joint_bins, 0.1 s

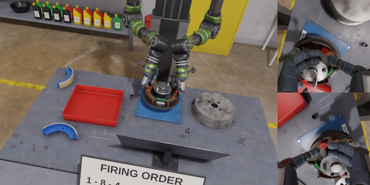R joints -32 -8 109 -31 -80 -123, 411 -72 983, -5 2 -100, -90 42 5, 17, tips 0 -18 129, 12 16 130, -12 16 130. L joints -30 -9 110 -30 -79 -126, 413 81 987, -5 -2 -100, 91 40 -6, 17, tips 0 17 129, 12 -16 131, -12 -16 131. Torso joints 820. Base. Camera 1407 -44 1821, -74 -6 -67, -14 99 7

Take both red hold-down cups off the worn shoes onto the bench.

128 128 128 128 128 128 35 128 128 128 128 128 128 128 128 128 128 128 128 128 128 128 34 128 128 128 128 128 128 128 128 128 128 128 128 128
